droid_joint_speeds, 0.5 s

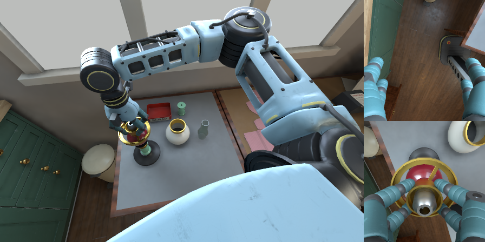R joints 101 19 -96 103 99 -85 -155, 403 -2 231, 0 -1 -100, -53 -85 1, 26, tips 19 -20 130, 19 21 130, -19 21 130, -19 -21 130. L joints 29 134 -13 102 -47 102 -90, 299 458 461, 0 0 -100, 0 -100 0, 112, tips 19 66 131, 19 -66 131, -19 -66 131, -19 66 131. Torso joints 757. Base. Head -28 56. Camera 116 -32 625, 49 -27 -83, -47 -88 0

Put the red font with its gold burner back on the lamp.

[-0.03, 0.00, -0.02, 0.01, -0.04, 0.04, 0.00, 0.91, 0.000, 0.000, 0.000, 0.000, 0.000, 0.000, 0.000, 0.000, 0.000, 0.000, 0.000, 0.000, 0.00, 0.00, 0.00, 0.00, 0.00, 0.00, 0.00, 0.00, 0.000, 0.000, 0.000, 0.000, 0.000, 0.000, 0.000, 0.000, 0.000, 0.000, 0.000, 0.000, 0.000, 0.000, 0.000, 0.000, 0.00, 0.00]
